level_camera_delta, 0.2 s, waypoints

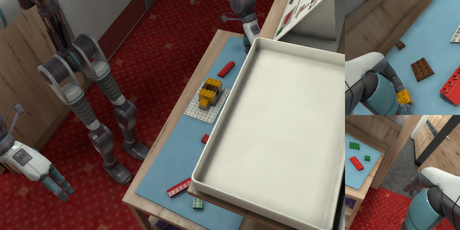R -463 848 413, 1 100 0, 79 -1 -61, 119, tips 21 -14 152, 30 130 154, 6 130 155. L 238 1063 1063, 1 100 -1, -51 2 86, 14, tips 21 -33 153, 23 -80 154, 9 -54 91. Base. Camera 1096, -10 80 59, 99 12 0

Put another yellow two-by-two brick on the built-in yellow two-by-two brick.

R500500500500501501500t500500500i500500500 L496492496500500501486t502480494i503518494m500500496 B500500500
